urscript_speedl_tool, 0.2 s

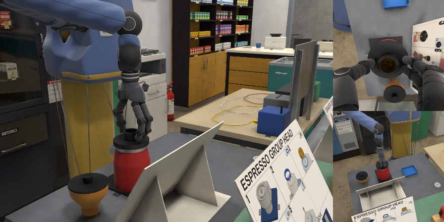R -122 378 1069, 0 100 1, 74 1 -67, 72, tips 0 -48 176, 15 46 178, -15 47 178. Base. Camera 588, 0 28 96, 100 0 0

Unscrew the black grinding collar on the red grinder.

speedl(in_tool([0.002, -0.003, 0.029, 0.00, 0.00, 0.00]), a=5)
rq_move(134)
set_thumb([0.000, 0.000, 0.000])
set_index([0.000, 0.000, 0.000])
set_middle([0.000, 0.000, 0.000])
set_base([0.000, 0.000, 0.00])
